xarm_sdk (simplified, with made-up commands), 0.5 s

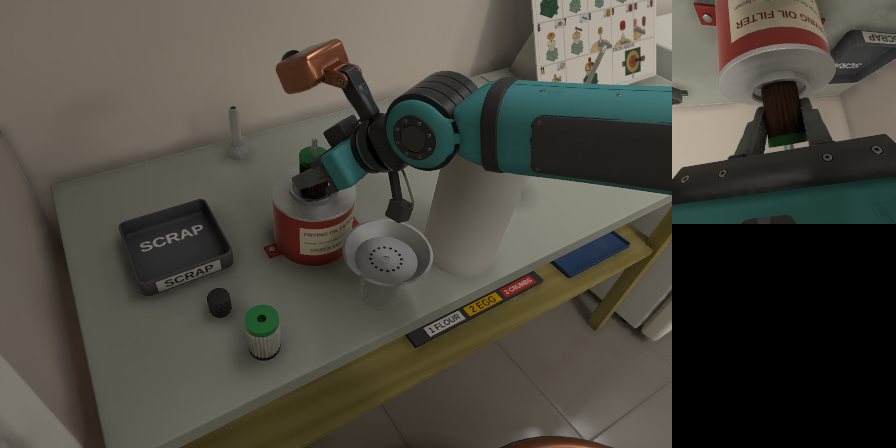R 488 468 130, 49 54 -68, -74 67 0, 39. Camera -35 499 541, 71 -9 -70, -9 -100 5
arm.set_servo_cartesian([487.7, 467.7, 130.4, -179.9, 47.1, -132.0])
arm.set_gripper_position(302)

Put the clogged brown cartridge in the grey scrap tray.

arm.set_servo_cartesian([487.5, 467.8, 206.6, -179.9, 47.2, -132.0])
arm.set_gripper_position(213)
